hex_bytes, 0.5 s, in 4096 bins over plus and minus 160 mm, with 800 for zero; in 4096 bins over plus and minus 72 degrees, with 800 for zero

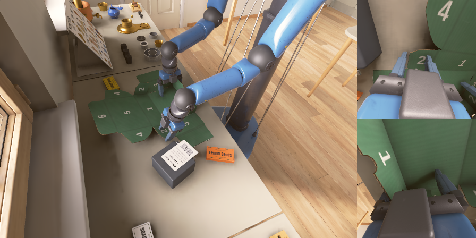R -9 695 778, 4 100 -5, -87 1 -50, 93. L -22 687 501, -30 95 5, -48 -19 86, 50. Base. Camera 710, 4 76 64, 100 -5 0

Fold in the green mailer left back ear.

80080080080080080001B7F588374E7218047EC790800800800
